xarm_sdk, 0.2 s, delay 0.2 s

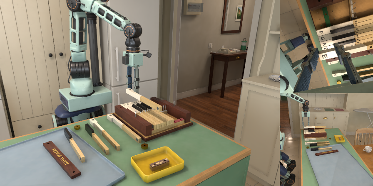R 369 153 143, -1 -1 -100, 100 -1 -1, 49. Base. Camera 1254 -379 472, -79 52 -32, 55 84 0
arm.set_servo_cartesian([369.4, 153.0, 143.0, -179.2, 0.8, 89.6])
arm.set_gripper_position(300)
base.move(0.0, 0.0, 0.0)

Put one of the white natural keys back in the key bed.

arm.set_servo_cartesian([369.1, 230.5, 109.9, -179.5, 0.1, 89.8])
arm.set_gripper_position(244)
base.move(-0.1, 0.2, 0.0)
